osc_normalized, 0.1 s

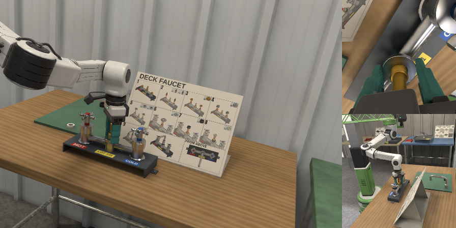R 427 -448 86, 0 0 -100, -87 -49 0, 51. Base. Camera -639 -658 606, 94 2 -35, 7 -99 14

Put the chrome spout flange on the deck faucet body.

[0.000, 0.000, 0.000, 0.000, 0.000, 0.000, -0.34, 0.000, 0.000, 0.000]
